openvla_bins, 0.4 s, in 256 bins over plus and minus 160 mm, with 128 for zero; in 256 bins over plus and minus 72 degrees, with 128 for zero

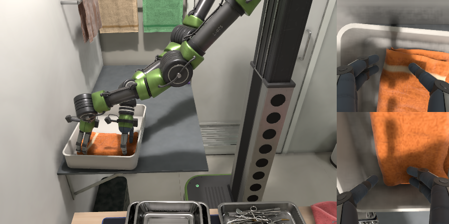R -173 139 1100, -6 86 51, 6 -51 86, 56, tips 0 -37 145, 12 34 146, -12 39 146. L -347 137 1106, -26 85 47, 3 -47 88, 56, tips 0 39 145, 12 -34 146, -12 -34 147. Base. Camera 781, -1 -83 -56

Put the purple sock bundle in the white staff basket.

136 61 133 130 130 125 151 128 117 128 128 139 128 128 136 128 133 81 95 129 128 128 141 128 133 128 128 121 128 128 121 128 128 128 128
